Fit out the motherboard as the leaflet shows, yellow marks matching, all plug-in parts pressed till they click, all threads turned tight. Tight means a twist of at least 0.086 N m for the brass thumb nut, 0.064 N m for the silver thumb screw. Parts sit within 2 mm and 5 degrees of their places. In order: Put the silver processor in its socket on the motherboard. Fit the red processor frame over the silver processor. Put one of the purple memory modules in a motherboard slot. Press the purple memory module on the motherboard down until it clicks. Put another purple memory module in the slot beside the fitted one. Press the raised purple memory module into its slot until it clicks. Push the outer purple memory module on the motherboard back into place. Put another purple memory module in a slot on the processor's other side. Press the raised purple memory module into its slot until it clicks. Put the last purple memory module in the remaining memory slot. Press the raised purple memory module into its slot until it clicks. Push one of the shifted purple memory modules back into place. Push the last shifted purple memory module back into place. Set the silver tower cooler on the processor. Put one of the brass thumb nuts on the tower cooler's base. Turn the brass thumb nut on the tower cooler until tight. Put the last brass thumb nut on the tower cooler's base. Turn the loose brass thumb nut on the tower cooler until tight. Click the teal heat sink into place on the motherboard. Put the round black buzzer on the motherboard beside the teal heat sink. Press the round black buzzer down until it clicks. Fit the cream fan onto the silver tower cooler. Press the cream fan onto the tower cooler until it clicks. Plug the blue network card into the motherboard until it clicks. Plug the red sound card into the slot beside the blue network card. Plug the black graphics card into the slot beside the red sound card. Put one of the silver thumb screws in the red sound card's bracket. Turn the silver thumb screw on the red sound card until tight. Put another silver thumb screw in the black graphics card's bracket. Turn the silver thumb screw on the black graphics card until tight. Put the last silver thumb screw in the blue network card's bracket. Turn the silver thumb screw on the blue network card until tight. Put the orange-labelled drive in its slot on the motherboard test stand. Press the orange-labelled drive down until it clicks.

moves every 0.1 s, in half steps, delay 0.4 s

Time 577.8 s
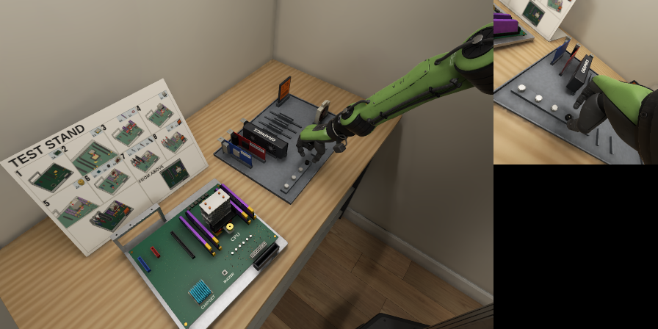C551 R545672397503600498422503563014t515526625i515567625m506543574r490540566e597564356

R500522500
R500520498500500502500
R500516500500500502500
R500514500500500502500
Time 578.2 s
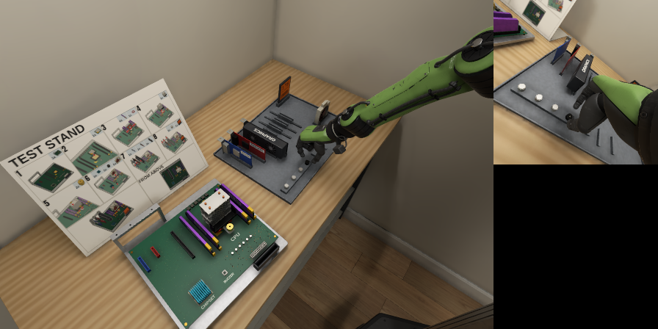C551 R545673397502600499422502562014t515526625i515567625m506543574r490540566e598566356

R500510500
R500506500
hold
R500500500500500500500
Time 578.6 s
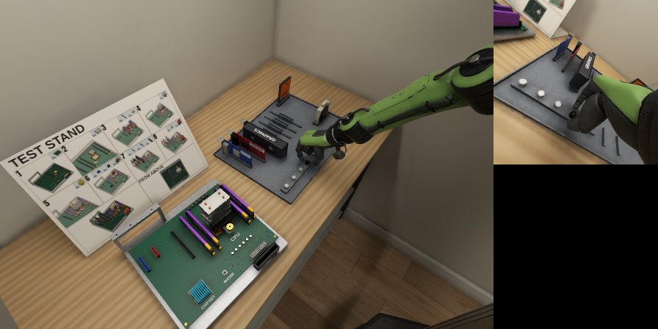C551 R545677397501600500422500562014t515526625i515567625m506543574r490540566e599572353

Rt501505500i500497500
Rt501506500i500496500
R500500498t500506500
Rt500501500i500496500
Ri500496500
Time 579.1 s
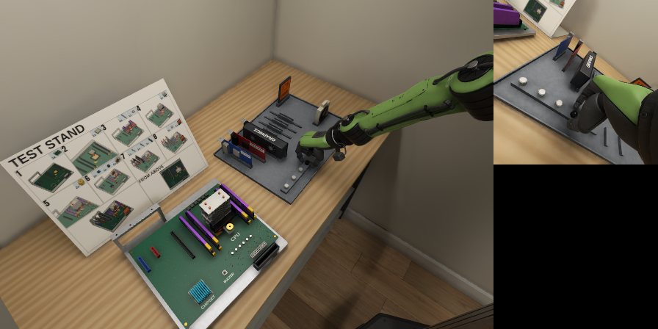C551 R545678397500600500421500562014t515526625i515567625m506543574r490540566e599574351

Rt500503499i500499500
Rt501510497i501494498m500500499r500500499
R500500500m500500497r500500497
Rt501509498
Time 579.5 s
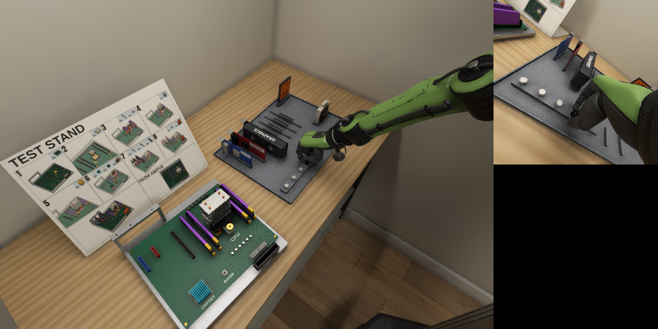C551 R545678397500600500422500562008t515531625i515563625m506543574r490540566e599574351

Rm500500497r500500497
Ri501495499m500500497r500501498
Rt501507498i501494498m500500497r500501498
Rt501509498i501492498m500500497r500501498
Rt501510497i501491497m500500497r500500497
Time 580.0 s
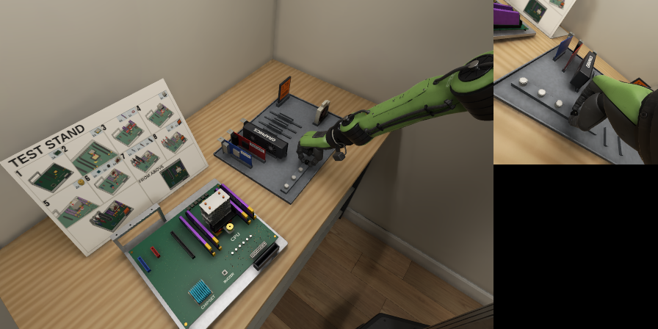C551 R545678397500600500422500562003t515534623i516560625m506543573r490540564e599574351

R500494500t501511497i501491497r500500497e500494498
R500480500t501513496i501489497m500501498r500501498e500480498
R500472500i502489496m500501498r500501498e500474498
R500478498t501507498i501493498m500500497r500501498e500480498
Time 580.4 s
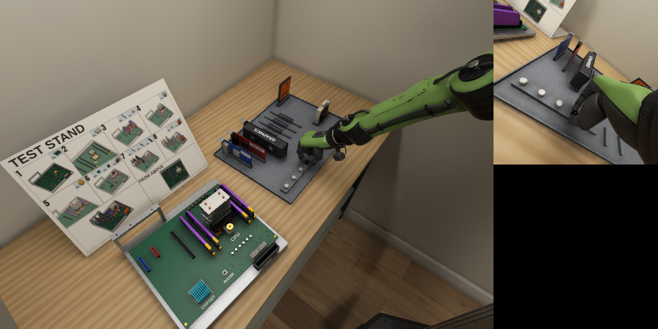C551 R545678397500600500422500562002t515535624i516559625m506544569r490541561e599574351

Rt501505498i501495498m500500498
R500498500
hold
hold
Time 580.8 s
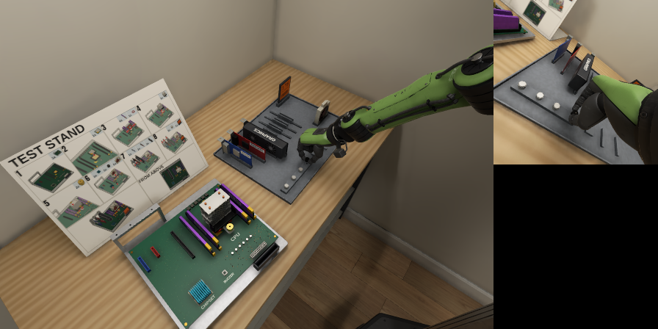C551 R545675397500600500421500562001t515536624i516559625m506545566r490542558e599570351

hold
R495482528514500497500
R487464553528500491500
R479454563535500490500
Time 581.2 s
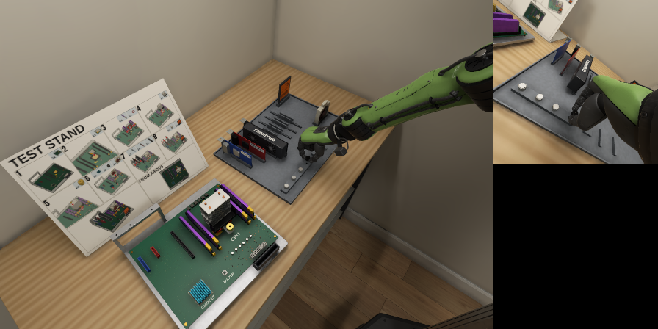C551 R545673397500600500422500562002t515535623i516560625m506545564r490543557e599569351

R471454557537500490500
R460450544536502492500
R447446529534506496500
R432448507530508499500
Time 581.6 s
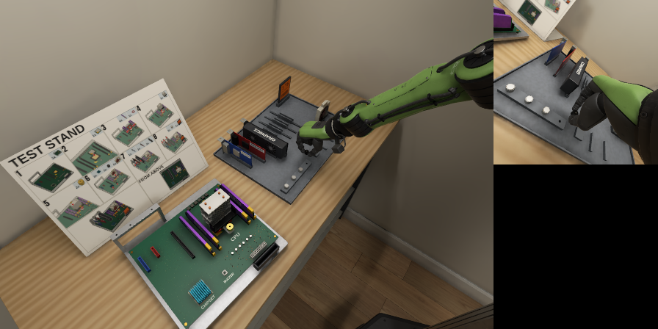C551 R544670403503599510421496562002t515535623i516560625m506545564r490543556e597567352

R423452482526508503500
R418460456518510507500t501507498
R421468440510510510500t501506499
R427476430503508512500
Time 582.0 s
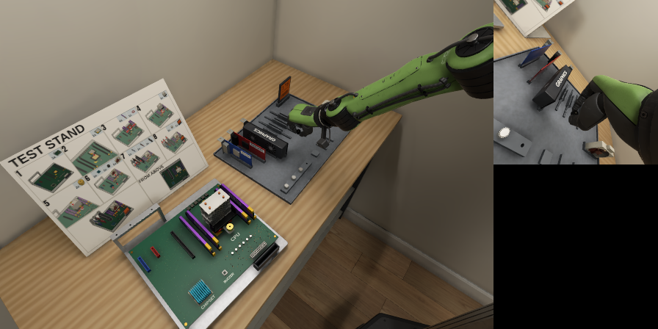C551 R536659414508593535422484561002t515535623i516560625m506545564r490543556e591564353

R434478425499506512500t502508498i501493498
R440482421495506514500t501507498i500494498
R442482417493506514500t501506498m500500499
R446482415491504514500
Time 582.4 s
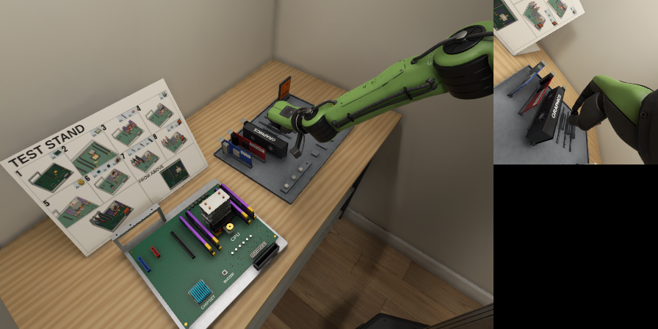C551 R519651406507588547427472563002t515535624i516560625m506545564r490543556e585563352

R448480413489504514500t501507498
R452480412489504514500t501506499i501495499
R454480412487504511500
R458478412487502511500t501507498i501494498
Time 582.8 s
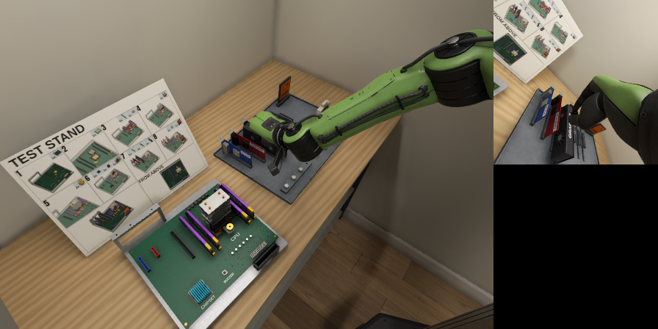C551 R505647390501589545433467567002t515535624i516560625m506545564r490543556e580565349

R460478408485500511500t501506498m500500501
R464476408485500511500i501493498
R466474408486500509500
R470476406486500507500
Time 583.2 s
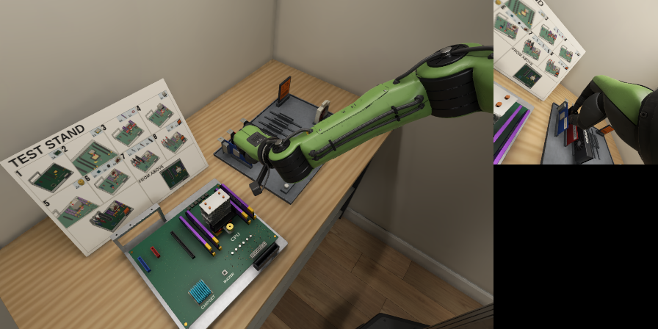C551 R495642371493592538439466571002t515536624i516560625m506545563r490543556e577569346

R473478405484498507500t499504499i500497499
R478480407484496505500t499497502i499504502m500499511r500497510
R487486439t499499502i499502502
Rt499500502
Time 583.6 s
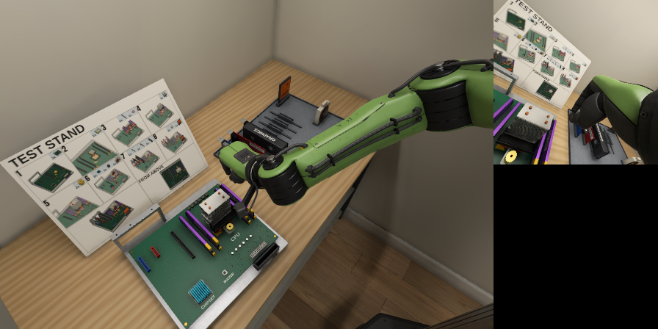C551 R487637351486595528442469575000t516540623i517555623m506544564r490543556e575573342

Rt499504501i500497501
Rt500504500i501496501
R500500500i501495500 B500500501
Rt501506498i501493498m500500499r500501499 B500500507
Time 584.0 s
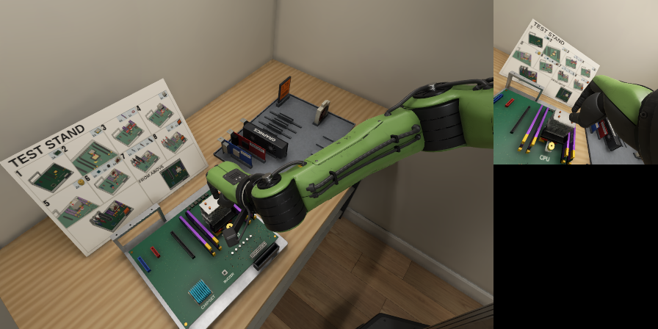C551 R482633333482597519441474577000t515539624i516557625m506543572r490540564e572578336

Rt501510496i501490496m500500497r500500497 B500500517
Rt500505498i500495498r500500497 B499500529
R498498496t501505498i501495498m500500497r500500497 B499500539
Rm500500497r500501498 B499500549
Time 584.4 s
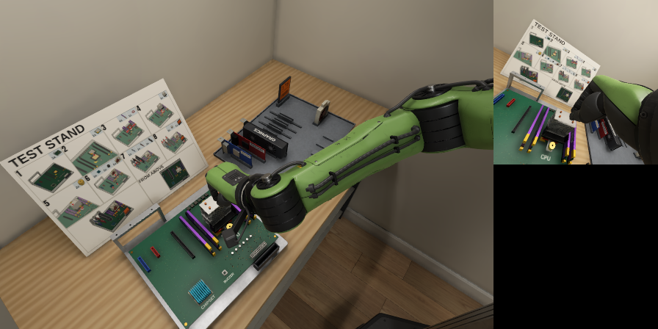C551 R482633333482597518441475577000t515542625i517555626m506543575r490540566e572578336

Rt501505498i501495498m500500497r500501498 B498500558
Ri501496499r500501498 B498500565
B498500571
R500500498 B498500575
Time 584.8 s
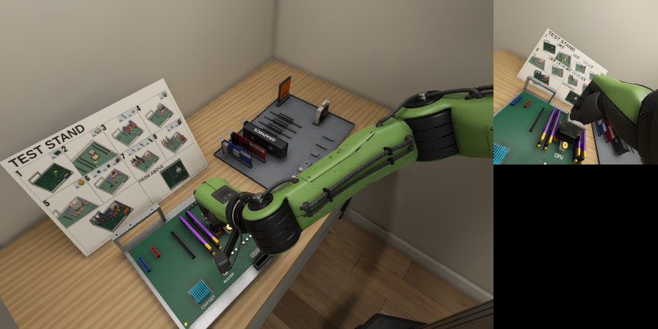C551 R476633321481597517436475572000t515542624i516553626m506544571r490540563e566578330

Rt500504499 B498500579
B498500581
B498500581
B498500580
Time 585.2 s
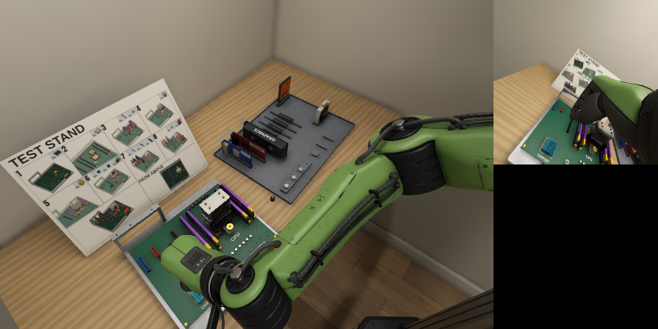C551 R467633289478597513423475559000t515543624i517554626m506544569r490541561e553578315

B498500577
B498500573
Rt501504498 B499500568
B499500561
